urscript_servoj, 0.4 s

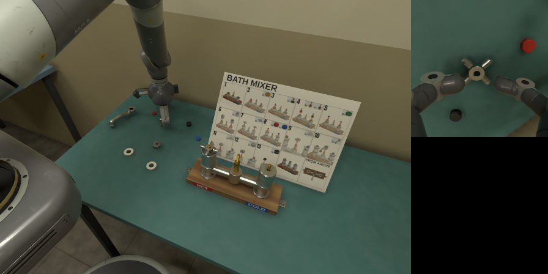R joints 3 64 23 89 -46 35 -13, 651 150 32, 6 5 -100, 73 68 8, 36, tips 0 -31 158, 30 125 157, 0 29 160, -30 124 157. Torso joints 907. Camera 72 -367 661, 62 34 -70, 49 -87 1
servoj([0.0571, 1.1134, 0.3977, 1.5506, -0.8000, 0.6164, -0.2332])
rq_move(195)
set_thumb([0.000, -0.031, 0.158])
set_index([0.030, 0.125, 0.157])
set_middle([0.000, 0.029, 0.160])
set_ring([-0.030, 0.124, 0.157])
set_torso([0.907])

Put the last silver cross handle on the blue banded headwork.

servoj([0.0432, 1.1631, 0.3805, 1.5200, -0.8029, 0.5929, -0.2226])
rq_move(194)
set_index([0.030, 0.124, 0.157])
set_middle([0.000, 0.028, 0.160])
set_ring([-0.030, 0.125, 0.157])
